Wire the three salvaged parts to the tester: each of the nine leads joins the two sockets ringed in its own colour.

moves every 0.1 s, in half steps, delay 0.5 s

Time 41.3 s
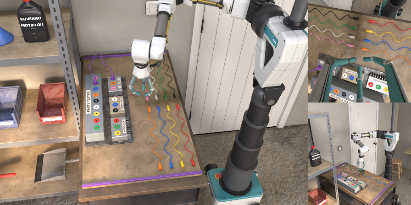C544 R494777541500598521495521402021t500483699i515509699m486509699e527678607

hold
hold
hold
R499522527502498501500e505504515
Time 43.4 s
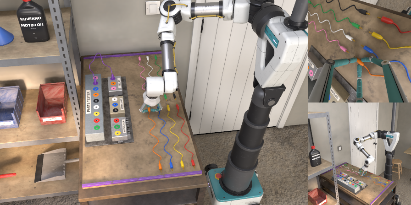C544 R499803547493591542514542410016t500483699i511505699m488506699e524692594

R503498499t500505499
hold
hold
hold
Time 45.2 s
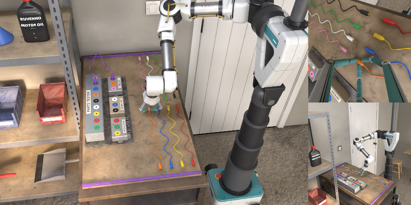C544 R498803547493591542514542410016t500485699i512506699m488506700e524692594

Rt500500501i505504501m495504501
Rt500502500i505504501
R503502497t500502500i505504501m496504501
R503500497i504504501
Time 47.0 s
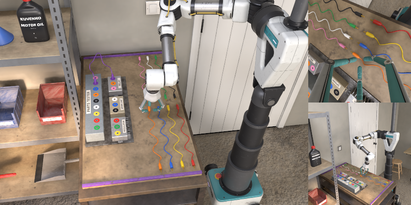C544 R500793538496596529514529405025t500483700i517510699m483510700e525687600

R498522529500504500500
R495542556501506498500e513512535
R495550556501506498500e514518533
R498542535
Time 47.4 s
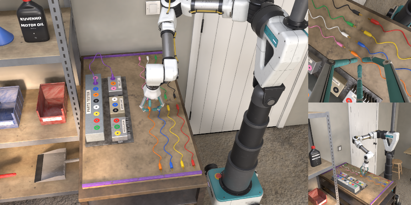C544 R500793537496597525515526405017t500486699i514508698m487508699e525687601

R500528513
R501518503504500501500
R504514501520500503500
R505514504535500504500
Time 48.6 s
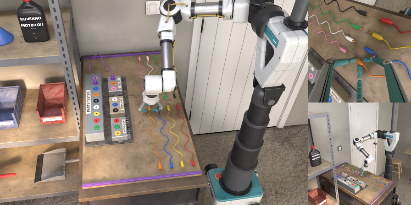C544 R499803547495591542511542410020t500483699i514508699m486507699e524693594

Rt500512496i486494494m513493494
Rt500513495i484492493m515492493
Rm515492494
Rt500510497
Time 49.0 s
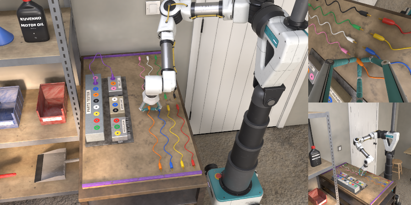C544 R499803548495591542511542410016t500482699i511505699m489505699e524693595

Rm515492494
hold
R503496499t500511498i483491493m517491493
R503488499t500511497i482491492m518491492
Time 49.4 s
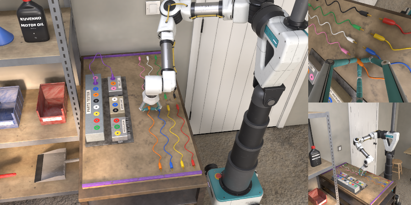C544 R499804549495591542511542410012t500485698i510505698m490505698e524693595

R503472499
R503450499497504501500
R500428513494510500500e505458538
R495408543487522500500e519444577
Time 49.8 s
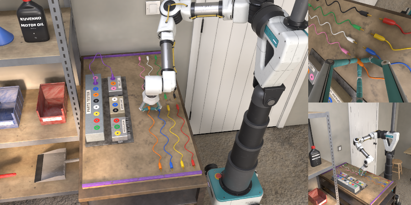C544 R499803549495590542511543410011t500485697i510505698m491505698e524693595

R491404582481534499500e539442621
R492420621474546501500e567450656
R495442647469554504500t500508498i481492492m519492492
R494454662466560507500
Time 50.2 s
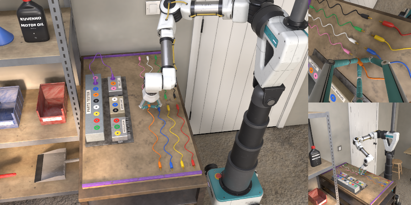C544 R499797549496591541509541409010t500487697i510505698m491504698e525689598

R497464667464564510500
R499466668465568515500
R492468661466572517500
R474468646466572522500
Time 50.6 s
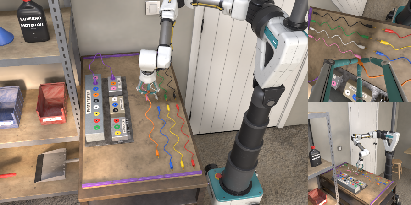C544 R497783566503596528487528405010t500487697i510505698m491504698e534680622

R445472605469572527500i480492492m519493492e596494563
R415478541472570530500
R395486483478568532500
R388490446481566534500
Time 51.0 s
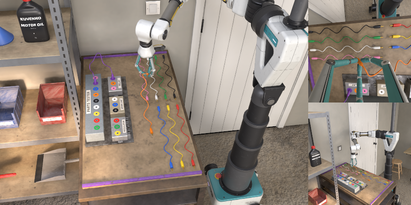C544 R496778594503600505449506414010t500487698i510505698m491505698e559679650

R387496431484562532500
R389498425486556531500i480493492m520494492
R396508430490548528500
R407526439494536523500e434528448
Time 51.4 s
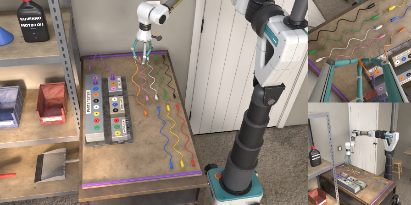C544 R482774604485598490419482444010t500487698i509505698m491505698e570679656

R427540454496526516500e443528452
R455548473e464528465
R479542488e482522481
R493524495e493516491
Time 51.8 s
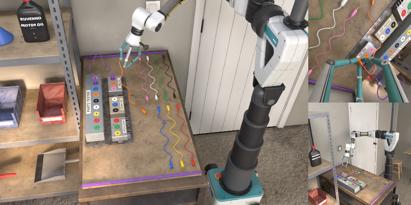C544 R461774593464593491410463476010t500487698i509505698m491505698e560682650

R500508500501500503500t500511496i482490492m518490492e497504497
hold
R503498497
hold
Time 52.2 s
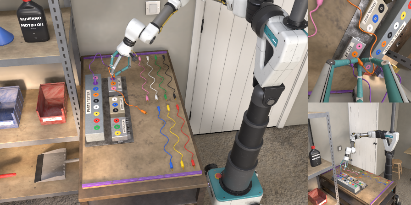C544 R450782587458590494410457487010t500488698i509505698m491505698e552686643

R503498499499500502500
R506512502499500515500
R509526503498500529500
R512532502497500526500
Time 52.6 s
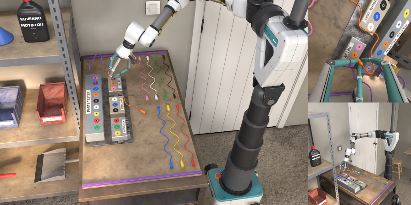C544 R450783587457590494411457487009t500488697i510505698m491505698e551687643

R509526499
R503518497
R501516496
hold
R503502497
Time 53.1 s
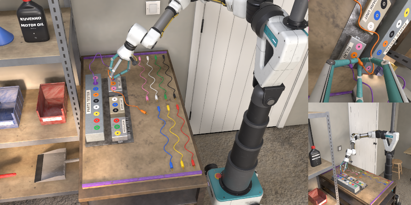C544 R450786588449586494415448487009t500488697i510505698m491505698e555691645

hold
hold
hold
hold
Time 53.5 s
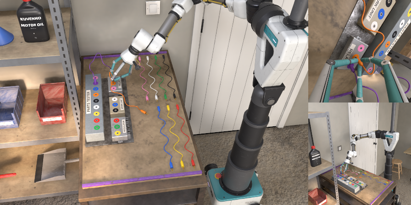C544 R450790588445583493418445488009t500488697i510505698m491505698e556693645

R503504499t500513496i478488491m521488491
R503510499t500518493i472485487m527485487
R504516499t500519493i471484486m528484486
R504518499
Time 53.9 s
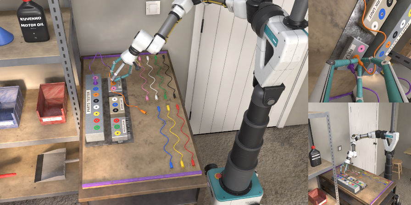C544 R450790588445583493418445488009t500488697i510505698m491505698e556693645

R504516499
R506518500
R506520502
R506522502
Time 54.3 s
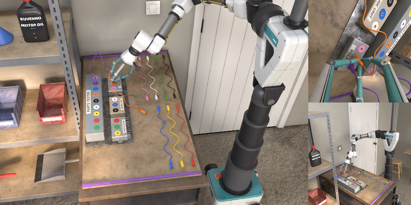C544 R450791588445583493418445488008t500489697i509505698m491505698e556694645

R506520500
R506522500
R506522502
Rt500515494i472481485m528481486
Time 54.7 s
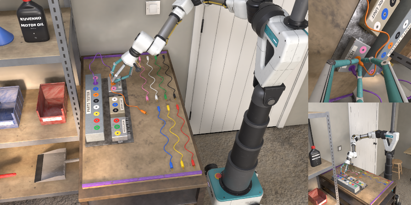C544 R450793588445583493418444488008t500490696i509506698m491506698e556695645

R504520501
hold
hold
R503506499
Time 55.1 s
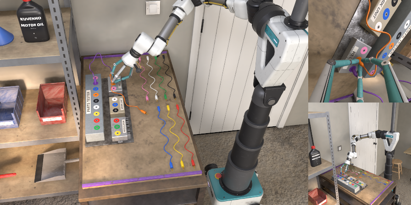C544 R451794588444583492418444488008t500492696i509507698m491507698e556696645

R501494498i472482486m528482486
R501490496t500508498i480487491m519487491
Rt500496502i497497498m503497498
Rt500488503i509505501m491505501
R505494498t500487503i511506501m489506501
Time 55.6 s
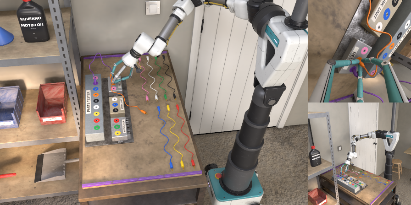C544 R451794588444583492418444488007t500493695i509507698m491507698e556696645

Rt500488502i511506501m489507501
R504498499t500488502i505503500m492505501
Rt500489503i501500500m495503501
Rt500490503
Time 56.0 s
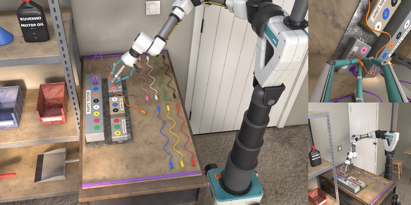C544 R450793588445583492418445488013t500487697i511506698m489506698e556695645

R504498501t500490503
R506490502t500490502i499500500m501499500
R510466502t500490502m503498499e509478512
R519438501t500491502m503498500
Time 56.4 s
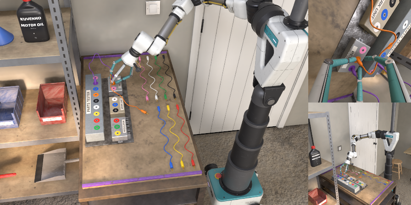C544 R450792588445583492418444488033t500480698i521512699m478513700e556695645

R539408491502506494500t500498501
R564396476501516485500t500506499
R590418452501532468500t500508498
R603456429499546451500e453468466
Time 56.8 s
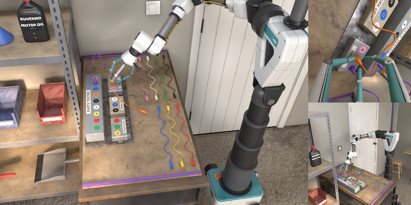C544 R451791588445583493418445488037t500473700i520511699m478513700e557694646

R594490405495558438500e415474429
R575510389490564433500t500503500i498499500m503498500
R556522376483566430500t500505500i496498500m505497499
R544530373478566432500
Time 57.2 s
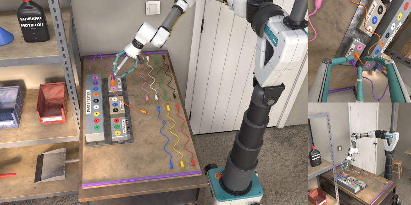C544 R460776585451587497413451495034t500475700i519511699m480511700e559687649

R537546381473560441500m503498499
R533562397473554452500t500509497i489493496m512493496
R525570430478540467500t500503499i497498499m503498499e477546453
R518568462485526477500t500509497i489494496m510494496e489542471
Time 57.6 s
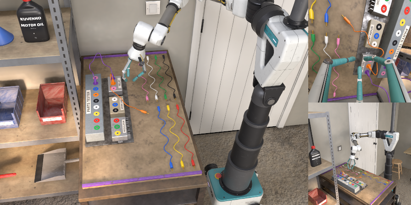C544 R476777569486599503406486530028t500480699i518510699m483510700e544684635

R510546484491514490500t500496502i505503503m494504503e498526489
hold
Rm492505503
hold
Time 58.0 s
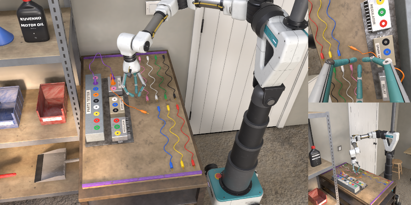C544 R483787550516598488421520558009t500487697i509505697m492505697e535691621

R503498499t500499500
hold
hold
hold
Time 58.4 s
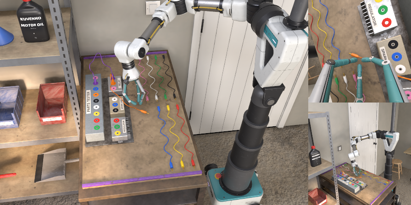C544 R484793548519597483426526562019t500484699i514508700m486508699e535694620

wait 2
R508508490500482500500
R516518480501464498500
R527530474501458498500
R532534476501466498500
R530534483500478500500
R521532490
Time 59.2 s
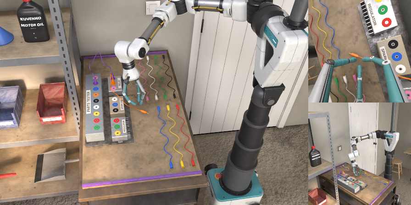C544 R484793548519597483426526562021t500483699i514508700m485509699e534694620

R510526495
R505518498499500497500
R505512498493502485500
R508512496486502469500
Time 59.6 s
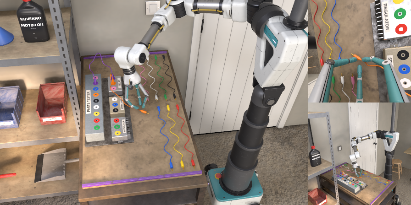C544 R489798544524596488414527544021t500483699i514508700m485509699e533697615

R506512496487500472500
R506506496492500482500t500499500i497498499m502499500
R510504495i496498500m504498500
R515502495
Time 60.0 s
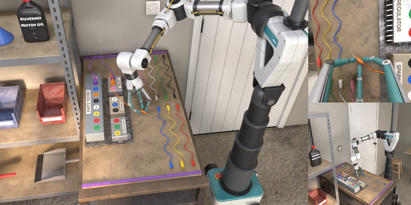C544 R490802544525596488413528541021t500483699i514508700m485509699e533699614

Ri497498501m503499501
Rt500501500i499500500m500501500
Rt500506498i493497497m506497497
Rt500511496i487493494m512493495
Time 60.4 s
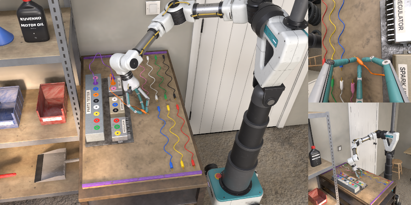C544 R491803543538591481418542539019t500482699i512507699m486507699e531702610

Rt500513496i483491493m516491494
hold
R503494499t500512496i482490492m517491493
R503488497m518491492
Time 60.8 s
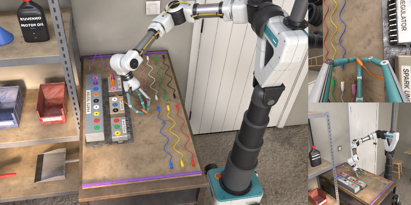C544 R493803543538590481419543539016t500481699i510505699m489506699e532702610

R503470497501498503500e499482508
R503446497t500510497i481491491e497464514
R496414505505492510500e499448525
R483386517510486521500e502434535
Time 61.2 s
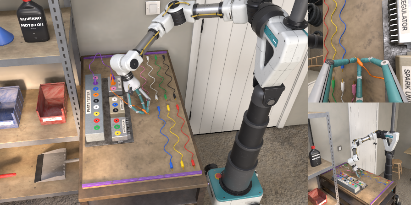C544 R493803543538590481419543539012t500484698i509505698m490505698e532702610

R464378534514476533500t500508498i480492491m519493492
R439390550516470544500
R419414553516464550500
R397438543514462556500
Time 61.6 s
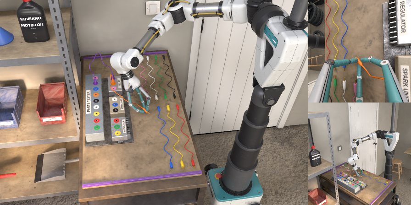C544 R493798542538591482418542539009t500487697i509504698m490504698e531697612

R385458530512460560500e507480515
R379472518508460560500i479493491e509490516
R376482514506460560500e508500514
R374486514501464556500m520494492
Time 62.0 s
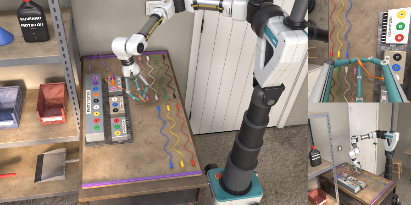C544 R484780550520598493407521529009t500487697i509504698m490504698e533686619

R376494514499468549500
R383506513496476539500
R403520509499484527500
R430534504498492516500
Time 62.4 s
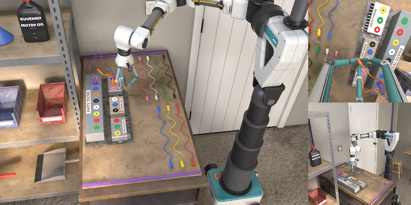C544 R462773556486599500401486506009t500487697i509504698m490504698e534683622

R460534500499496508500i479494492m521494492e489520477
hold
hold
Rt500506499i478493491
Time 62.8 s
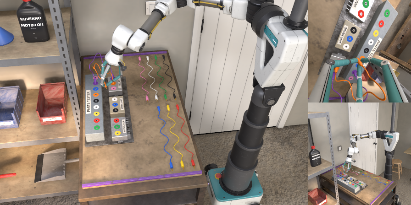C544 R439772558461592495409461489009t500488697i509504698m491505698e534687621

hold
hold
Rm521494491
hold
